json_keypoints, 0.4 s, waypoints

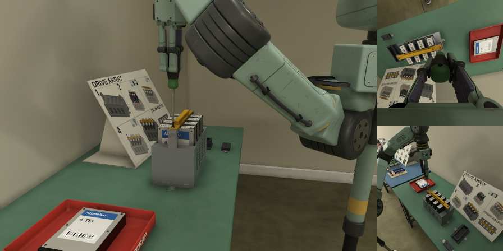R 595 -62 330, 2 -3 -100, 26 96 -2, 31. Base. Camera 406 682 385, 19 -95 -27, -98 -20 1
{"arm": {"points": [592.9, -58.1, 450.3, 588.4, -85.9, 331.0, 601.7, -37.1, 329.8]}, "base": [0.0, 0.0, 0.000]}

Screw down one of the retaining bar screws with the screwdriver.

{"arm": {"points": [593.5, -58.6, 452.3, 592.1, -71.6, 332.6, 598.0, -51.5, 332.2]}}
